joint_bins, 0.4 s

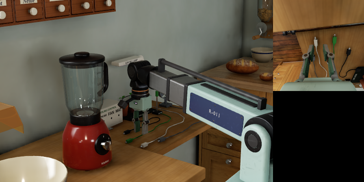R joints 18 94 77 91 0 -95 -104, 644 -193 50, 0 0 -100, 100 -7 0, 27. Torso joints 619. Camera -327 1039 645, 60 -75 -27, -78 -62 -2

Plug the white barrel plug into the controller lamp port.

130 116 126 126 128 140 126 72 128
